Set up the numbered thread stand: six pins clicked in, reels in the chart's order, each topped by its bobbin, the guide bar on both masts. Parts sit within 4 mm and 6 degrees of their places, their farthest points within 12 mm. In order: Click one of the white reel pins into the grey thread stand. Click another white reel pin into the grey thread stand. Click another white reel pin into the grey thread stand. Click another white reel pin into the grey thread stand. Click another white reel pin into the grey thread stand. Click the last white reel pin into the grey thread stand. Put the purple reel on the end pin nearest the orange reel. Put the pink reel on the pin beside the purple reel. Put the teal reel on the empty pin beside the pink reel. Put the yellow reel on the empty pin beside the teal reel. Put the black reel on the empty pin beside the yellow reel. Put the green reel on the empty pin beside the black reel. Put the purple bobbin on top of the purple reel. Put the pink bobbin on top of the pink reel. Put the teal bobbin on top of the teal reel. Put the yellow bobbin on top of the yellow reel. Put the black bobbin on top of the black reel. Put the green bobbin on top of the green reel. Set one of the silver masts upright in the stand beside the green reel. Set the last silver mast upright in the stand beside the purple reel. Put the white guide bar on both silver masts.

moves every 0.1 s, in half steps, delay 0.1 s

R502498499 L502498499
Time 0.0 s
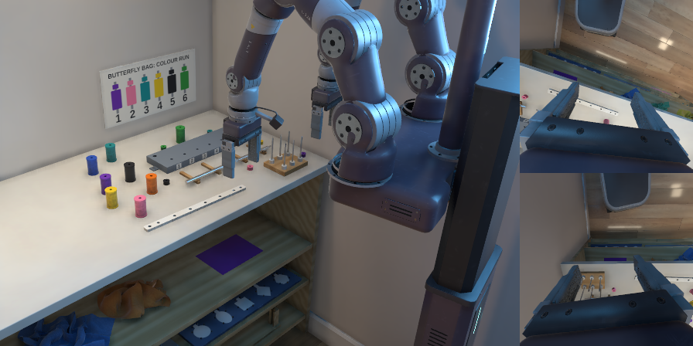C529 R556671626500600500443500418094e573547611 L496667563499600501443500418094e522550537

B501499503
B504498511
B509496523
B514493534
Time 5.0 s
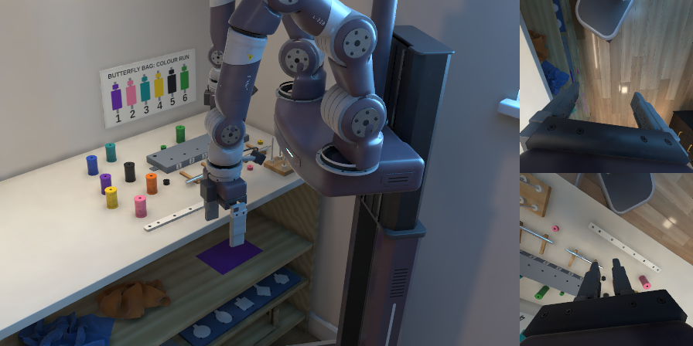C529 R484674625500600500490500401024e491546620 L491667491499600501555501417094e513544500

R563516576500540500500 L585498428498462499500
R563516573503540500500 L586500427500464497500
R561516572503540500500 L583500427500464497500
R560516574501540498500 L584500426498462499500
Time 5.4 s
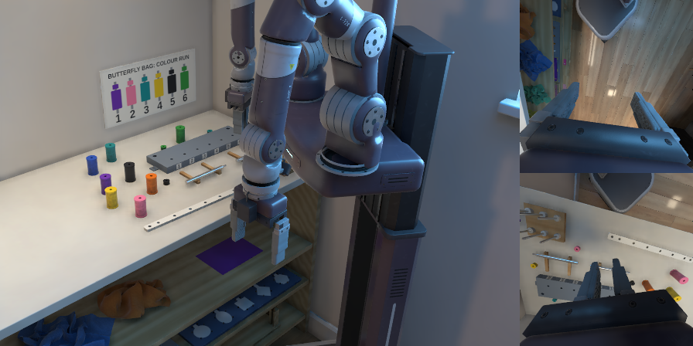C529 R497678640499600499461499408024e500551635 L508667476499600501576501435094e523543490

R563516576501538498500 L583500427498462499500
R567520581502538497500 L581498430497464498500
R570522584502538497500 L577498432498466496500
R569528585503532500500 L560500445500474497500
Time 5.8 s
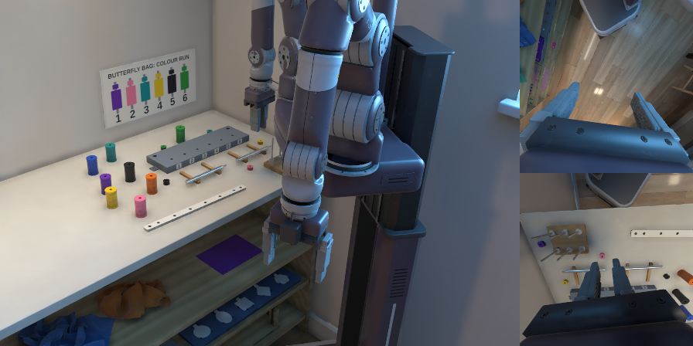C529 R510683656499600499437498423024e512555649 L525667461499600500590501457094e534543480

R564532579503526500500 L540500462498482499500
R545534558501518498500 L519500481
R524530535502512497500
R508516516 L500500497500500497500
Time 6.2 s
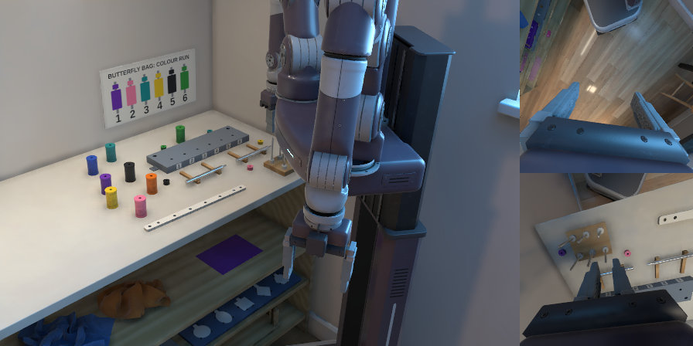C529 R522691669499600499425498434024e523563663 L533667455499600500595501468094e540544476

hold
R500498500
R500498503500500500500
hold
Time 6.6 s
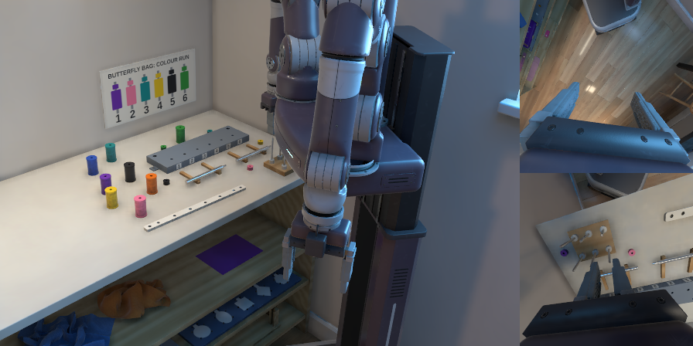C529 R522692670500600500424500436024e524565662 L533667454500600500595500468094e540544476

R500500500
hold
hold
hold
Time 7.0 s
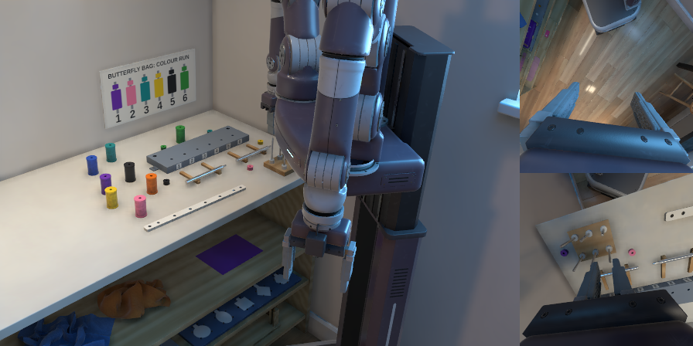C529 R522692670500600500424499436024e524565662 L533667454500600500595500468094e540544476

hold
R496508499
R490522497
R489544495
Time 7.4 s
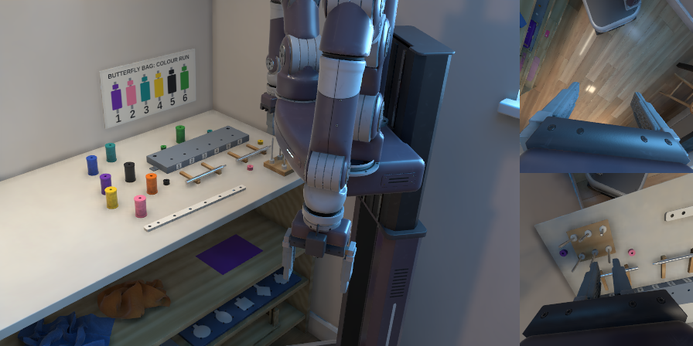C529 R522693670500600500424500436024e523566662 L533667454500600500595500468094e540544476

R491560496
R495562496
R498554499
R500538500
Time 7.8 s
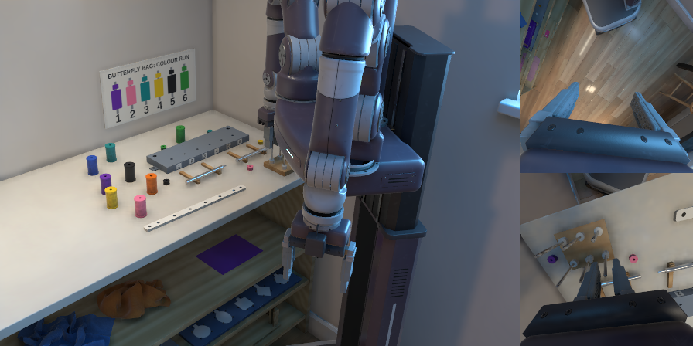C529 R520706669500600499424499436024e522578662 L533667454500600500595500468094e540544476

R500524500
R500510500
R500502500
hold
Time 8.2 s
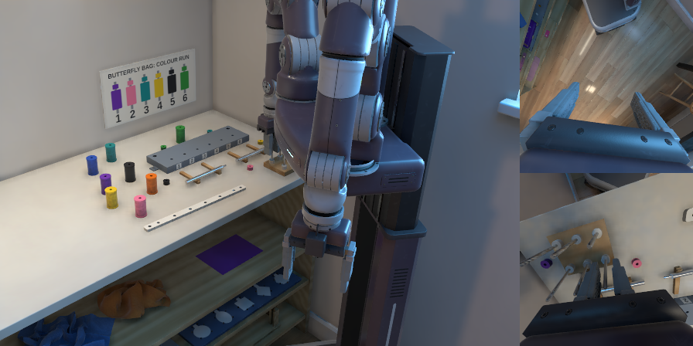C529 R520711669500600500424499436024e522584662 L533667454500600500595500468094e540544476

R500498500500500500476
hold
hold
hold
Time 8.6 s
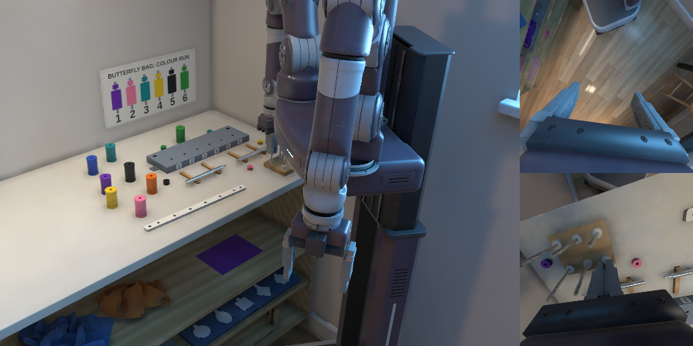C529 R520710669500600500424499436004e522584662 L533667454500600500595500468094e540544476

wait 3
R500496500
R500484500
R493470500500496500500
R471460499500488500500
R445460497500482500500
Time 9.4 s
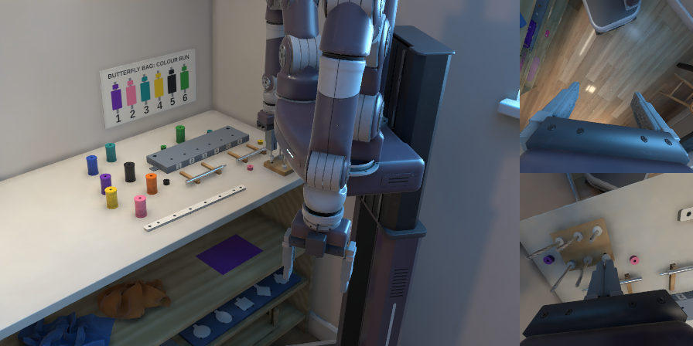C529 R519706669500600500425500434004e521580662 L533667454500600500595500468094e540544476

R419468495500486500500
R403480493
R396488493499492502500
R402492495499490502500
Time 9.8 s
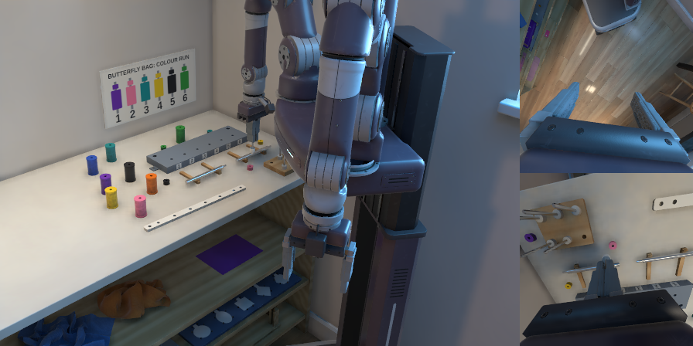C529 R502700669501600500431501428004e508574660 L533667454500600500595500468094e540544476

R422496495500492503500
R442498495500496503500
R452498494
R449496495499498502500
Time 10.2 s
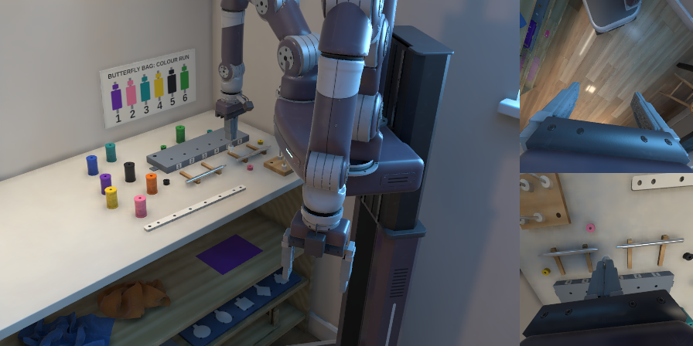C529 R486699669500600501434501424004e493572661 L532667454500600500595500468094e540544476

R435494494
R420492494499498502500
R408490494
R401488497
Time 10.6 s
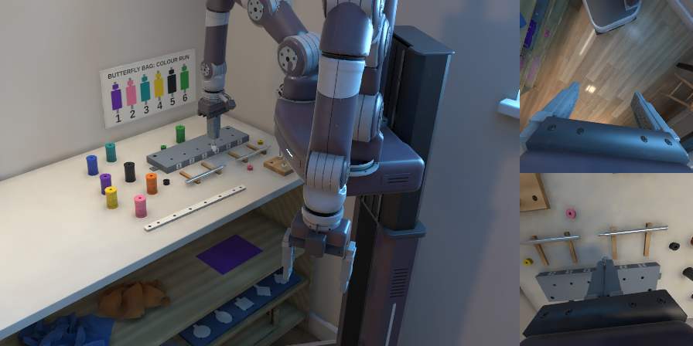C529 R471697668500600500435500424004e484572656 L533667454500600500595500468094e540544476

R399488495499506502500
R398490497499512502500
R405500497499510502500
R414510496
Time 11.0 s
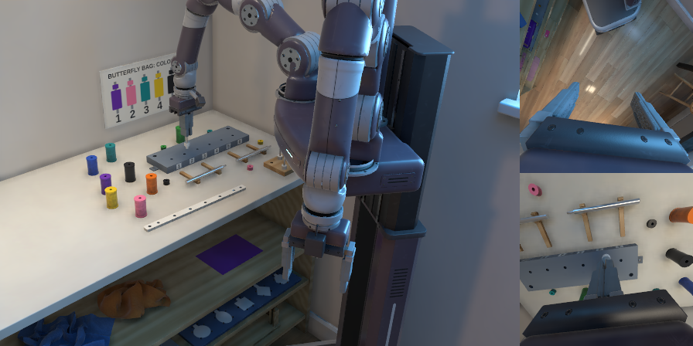C529 R449696667501600500432500427004e476576650 L532667454500600500595500468094e540544476

R440520498
R472528501
R496522502
hold
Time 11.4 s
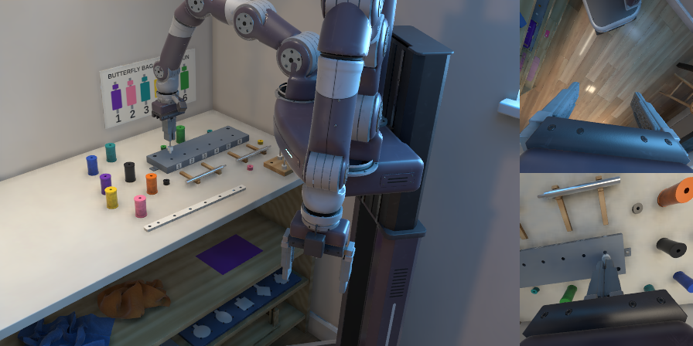C529 R438701667500600499431500428004e470584647 L532667454500600500595500468094e540544476

R504500501
hold
hold
hold
hold
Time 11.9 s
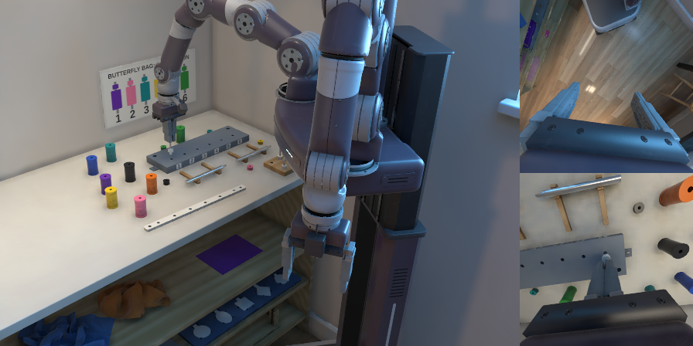C529 R438701667500600500431500428004e470585648 L532667454500600500595500468094e540544476

R501496498
hold
hold
hold
R504508501
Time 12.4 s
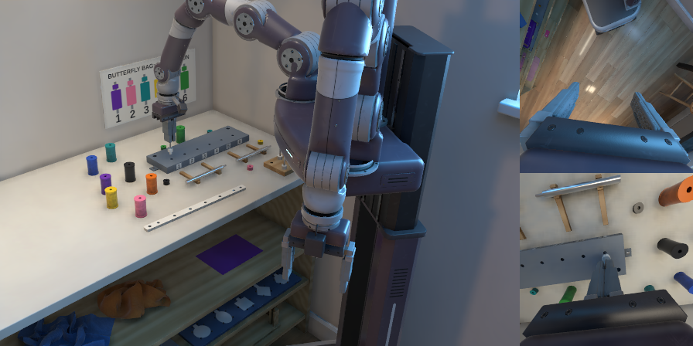C529 R438701667500600500431500428004e470585647 L532667454500600500595500468094e540544476

R505520504
R505524504
R503520502
R503518500
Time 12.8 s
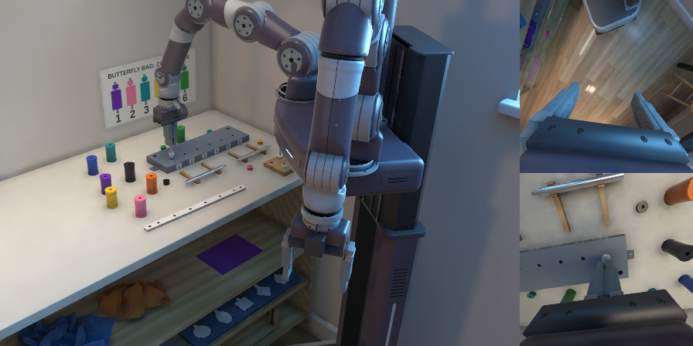C529 R439706668500600499431500428004e469588648 L532667454500600500595500468094e540544476

R501516498
R503512500
hold
R502508501
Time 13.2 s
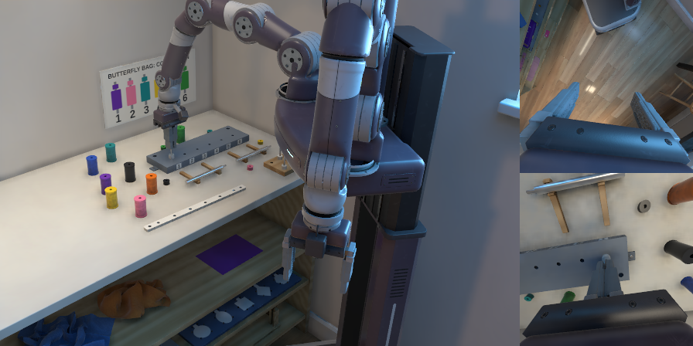C529 R439707668500600500431499428004e469590649 L533667454500600500595500468094e540544476

hold
hold
R503514500
R502520501
